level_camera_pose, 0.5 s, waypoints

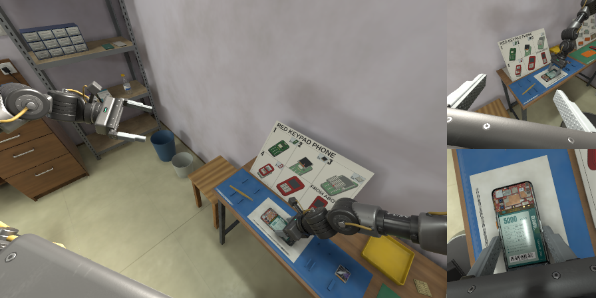R 247 751 313, -28 91 32, 75 0 66, 68. L -250 351 475, 92 38 14, 4 26 -97, 110. Camera 775, 0 70 71, 100 0 0
R562688328472591532575500566068 L438588369592538514504526403110

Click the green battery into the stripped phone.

R562687328
